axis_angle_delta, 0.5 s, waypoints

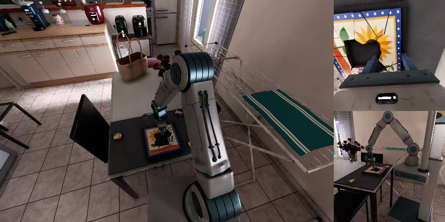R 482 169 793, 0 0 -100, 97 23 0, 70. Base. Camera 3 147 1490, 68 -3 -74, -4 -100 0

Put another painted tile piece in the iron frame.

position: -3.4 -2.5 2.2
base: 0.0 0.0 0.0
